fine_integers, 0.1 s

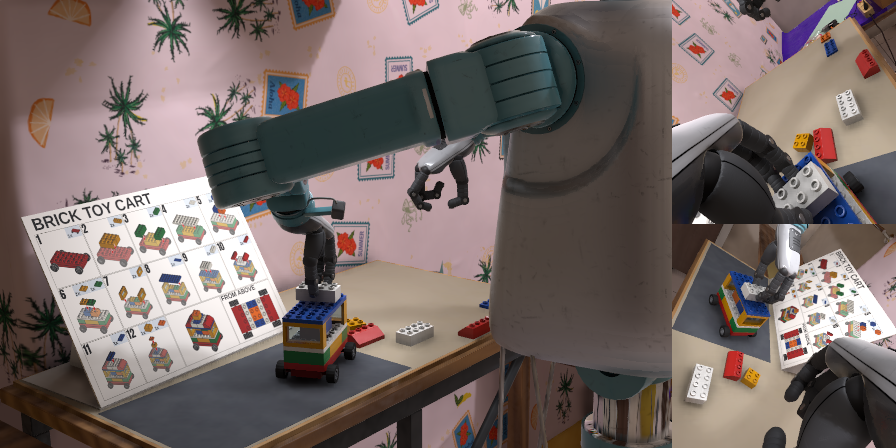R 461 -201 207, 0 0 -100, 50 87 0, 17, tips 17 24 106, 17 69 108, 6 43 74. L 480 90 141, 0 0 -100, -43 90 0, 25, tips 15 -26 124, 24 -66 125, 5 -66 125. Base. Camera -529 1146 585, 66 -72 -23, -74 -67 -2
46082,-20063,20657,8125,30316,-15,1723,1684,2410,10636,1691,6936,10790,619,4330,7370,47952,9030,14143,6919,-30599,6,2518,1514,-2566,12404,2364,-6590,12546,511,-6578,12538,0,0,0

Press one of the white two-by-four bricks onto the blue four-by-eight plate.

46092,-20061,20659,8126,30316,-15,1755,1682,2403,10637,1689,6920,10783,620,4332,7383,47939,9033,13843,6768,-30550,-47,1064,1856,-6098,10986,2129,-4735,11927,495,-4825,11803,9,-18,1
